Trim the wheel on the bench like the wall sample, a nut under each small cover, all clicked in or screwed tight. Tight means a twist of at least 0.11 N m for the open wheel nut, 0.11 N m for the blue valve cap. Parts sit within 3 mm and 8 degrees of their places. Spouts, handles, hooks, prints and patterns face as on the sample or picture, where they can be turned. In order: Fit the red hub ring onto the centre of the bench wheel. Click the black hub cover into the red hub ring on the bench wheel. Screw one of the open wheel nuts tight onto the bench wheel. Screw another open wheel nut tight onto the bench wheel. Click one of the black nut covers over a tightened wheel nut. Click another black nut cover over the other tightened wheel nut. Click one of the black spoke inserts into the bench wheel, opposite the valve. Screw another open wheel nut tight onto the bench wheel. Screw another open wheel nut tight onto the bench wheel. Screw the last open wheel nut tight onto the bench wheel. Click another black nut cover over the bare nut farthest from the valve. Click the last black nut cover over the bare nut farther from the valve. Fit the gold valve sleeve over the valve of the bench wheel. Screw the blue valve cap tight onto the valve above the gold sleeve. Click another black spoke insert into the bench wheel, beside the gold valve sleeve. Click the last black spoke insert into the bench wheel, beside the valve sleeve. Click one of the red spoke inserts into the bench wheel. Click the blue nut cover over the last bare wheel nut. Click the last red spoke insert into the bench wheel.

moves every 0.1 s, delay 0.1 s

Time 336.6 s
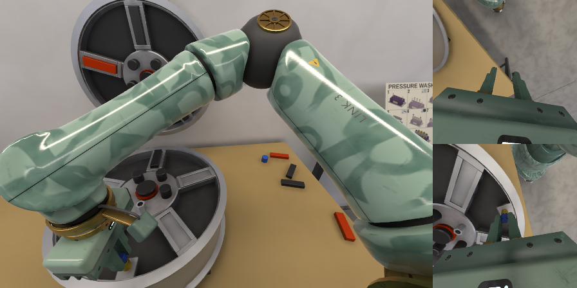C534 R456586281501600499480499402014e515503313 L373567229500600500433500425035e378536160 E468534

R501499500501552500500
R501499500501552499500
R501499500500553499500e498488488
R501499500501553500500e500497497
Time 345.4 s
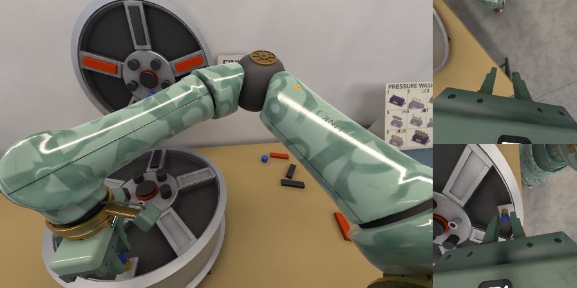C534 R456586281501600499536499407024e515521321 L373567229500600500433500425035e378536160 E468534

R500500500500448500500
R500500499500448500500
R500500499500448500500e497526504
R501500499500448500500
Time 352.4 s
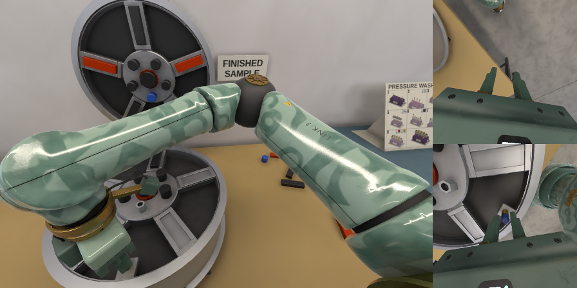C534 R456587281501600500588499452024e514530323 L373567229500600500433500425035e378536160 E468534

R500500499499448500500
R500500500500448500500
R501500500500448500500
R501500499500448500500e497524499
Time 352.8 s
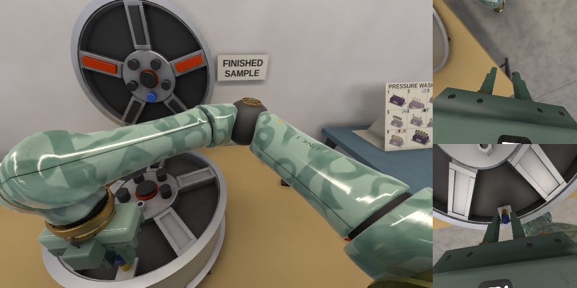C534 R456587281501600499595499530024e513539324 L373567229500600500433500425035e378536160 E468534

R500500499500448500500
R500500499500448500500
R501500500500448500500e496523497
R501500500500448500500e498517498
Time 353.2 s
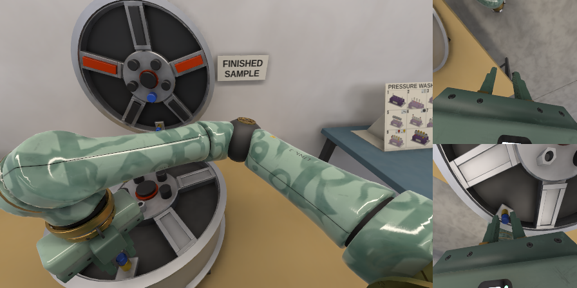C534 R456587281501600500544500590024e511550323 L373567229500600500433500425035e378536160 E468534

R500500500500448500500e498507498
R500499499500448500500e500502499
R501499499499448500500e500500500
R501500500499451500500e501499501
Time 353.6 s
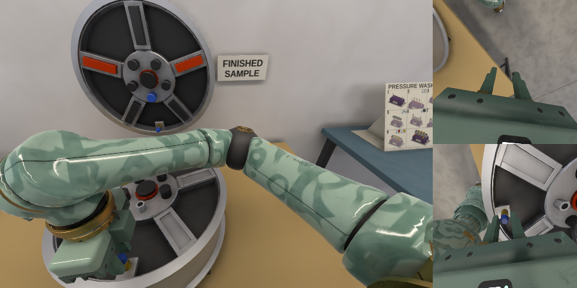C534 R456587281501600499466501594024e511552323 L373567229500600500433500425035e378536160 E468534

R500500500500470500500
R500499500500490500500
hold
R500500500500500500476
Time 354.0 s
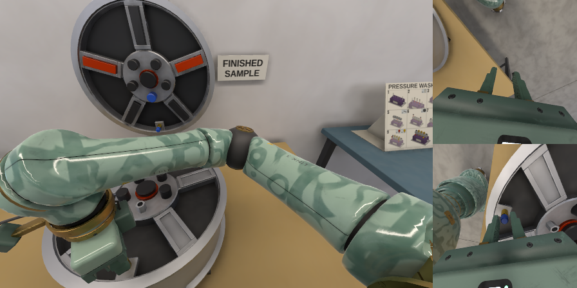C534 R456587281501600499442501582024e511552323 L373567229500600500433500425035e378536160 E468534

hold
hold
hold
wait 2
R500499500501522500500
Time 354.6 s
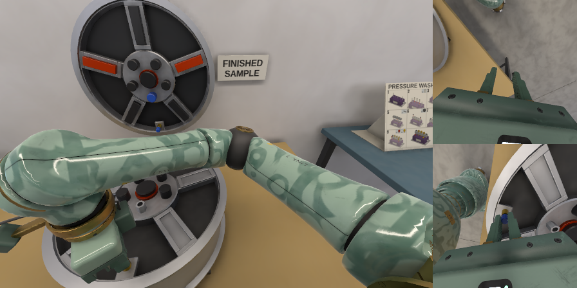C534 R456587281501600499442501581014e511552323 L373567229500600500433500425035e378536160 E468534

R500499500501543500500
R500499500501550500500
R500499500501550500500
R500499500501550500500e504479502
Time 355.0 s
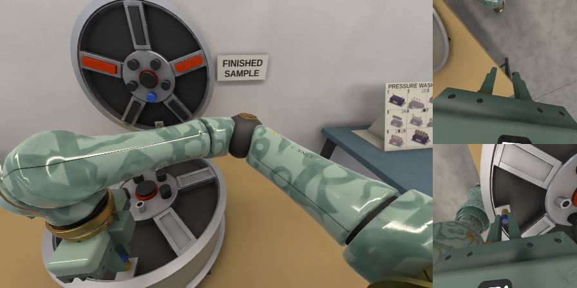C534 R455587281501600499509501600014e512542324 L373567229500600500433500425035e378536160 E468534

R500499500501550500500
R500499500501550500500
R500499500501550500500
R500499500501550500500
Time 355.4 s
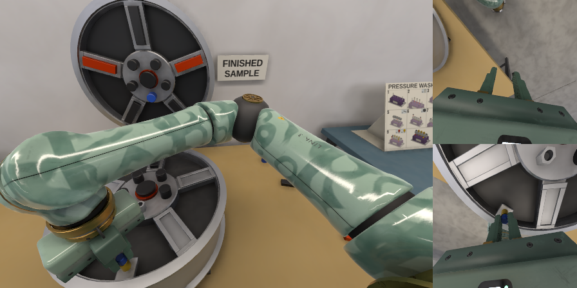C534 R455587281501600499576500565014e513533324 L373567229500600500433500425035e378536160 E468534

R500499500500550500500
R500499500500550500500
R500499500501550500500
R500499500501550499500
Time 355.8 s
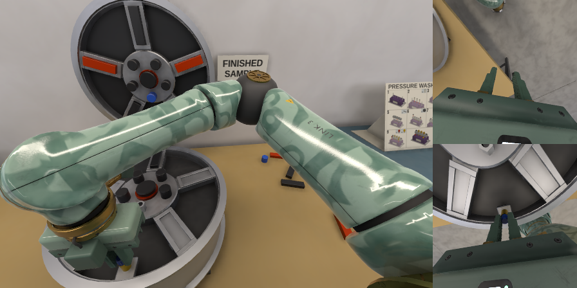C534 R456587281500600499600499494014e514522322 L373567229500600500433500425035e378536160 E468534

R500499500500549499500
R500499500500550500500
R499499500501550500500
R499499500501547500500
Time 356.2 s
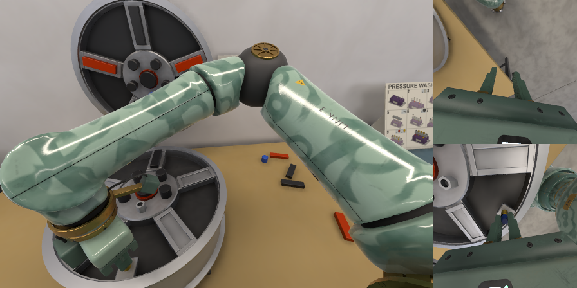C534 R456587281501600499567499426014e514512318 L373567229500600500433500425035e378536160 E468534

R499499500500545500500
R499499500500544500500
R499499500501543500500
R499499500501543500500
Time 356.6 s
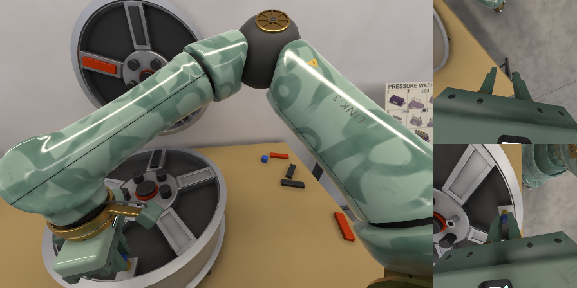C534 R456587281501600499506499400014e514504312 L373567229500600500433500425035e378536160 E468534

R499499500501541500500
R500499501500528500500
R501499500500514500500
R501499500500508500500
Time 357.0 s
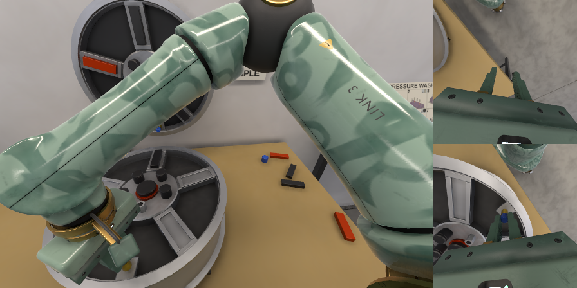C534 R455587281501600499464500407014e514499308 L373567229500600500433500425035e378536160 E468534

R501499500500506500500
R501499500500506500500
R501499500500506500500
R500499500501505500500
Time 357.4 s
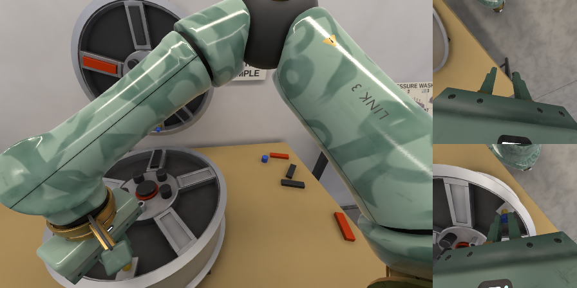C534 R456587281501600499456500410014e514498307 L373567229500600500433500425035e378536160 E468534

R500499500501504500500
R500499500500504500500
R501499500500504500500
R501499500500504500500
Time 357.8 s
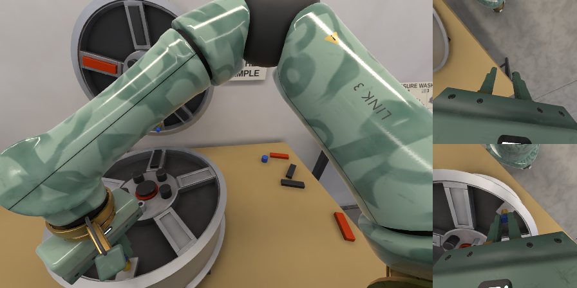C534 R456587281501600499451500413014e514497307 L373567229500600500433500425035e378536160 E468534

R501499500500503500500
R500499500500502500500
hold
hold
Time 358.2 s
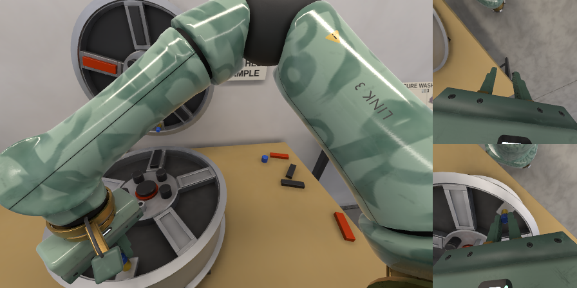C534 R455587281501600499449500414014e513497306 L373567229500600500433500425035e378536160 E468534

R500499500500501500510
R501499500500501500509
hold
hold
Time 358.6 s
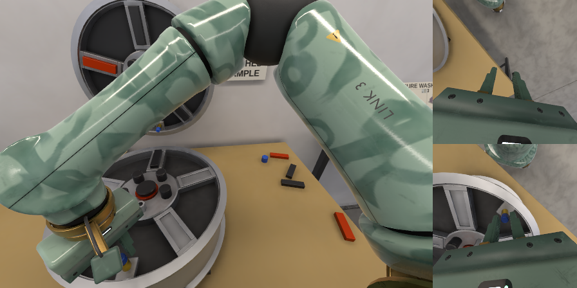C534 R456587281501600499448500415023e514497306 L373567229500600500433500425035e378536160 E468534

R500494499
R500486499
R509481506500499500500
R524481516500497500500
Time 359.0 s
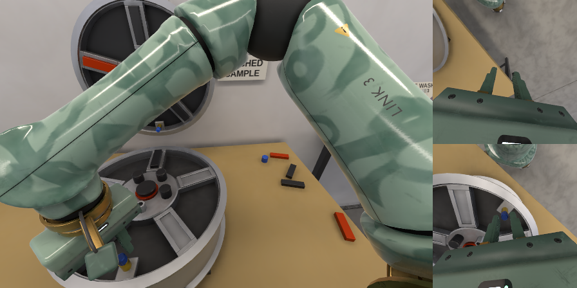C534 R457582282501600499448500414023e517494307 L373567229500600500433500425035e378536160 E468534

R536485524500497500503
R542492529500497500500
R545497531500496500500
R546500531500496499500
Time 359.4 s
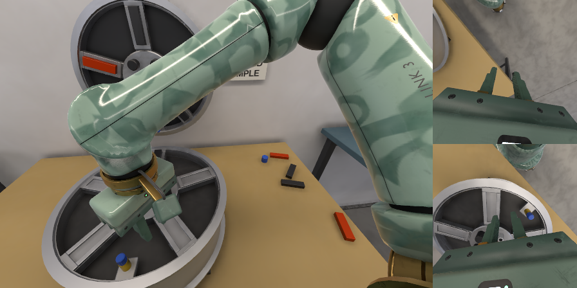C534 R474577294500600499453499412026e538494315 L373567229500600500433500425035e378536160 E468534

R546500531500497499500
R546501531501497499500
R546502531501496499503e554522511
R545504531500496499500e554528509
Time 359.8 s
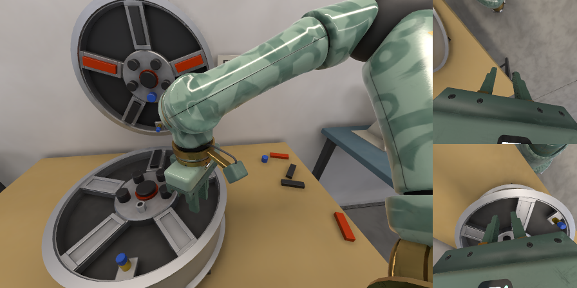C534 R494578308500600499458499409029e562500321 L373567229500600500433500425035e378536160 E468534

R545508532500497499500e552529504
R545511531500497499500e550534501
R544515530501496499500e546540499
R543518530501496499500
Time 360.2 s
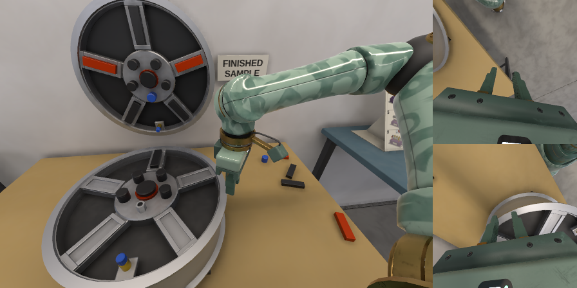C534 R513582322500600499463499407029e584516322 L373567229500600500433500425035e378536160 E468534

R543520530501497499503
R542521529500497499500
R542522529500496499500
R542522529501496499500
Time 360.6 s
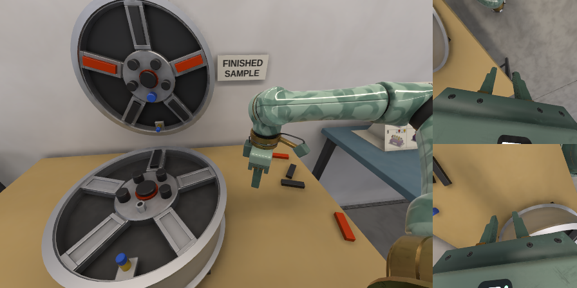C534 R531591335500600499468499405032e600530316 L373567229500600500433500425035e378536160 E468534

R542522530501497499503
R543522530501497499500
R543522529501496499500
R542521529501496499500
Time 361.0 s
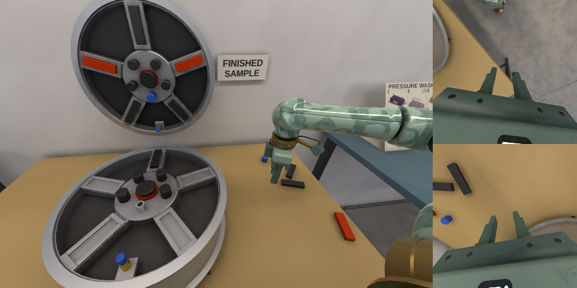C534 R549601348500600499473499404035e609540309 L373567229500600500433500425035e378536160 E468534

R542521529500497499500
R542522529500497500500
R539523528501496500503
R535523524501497499500
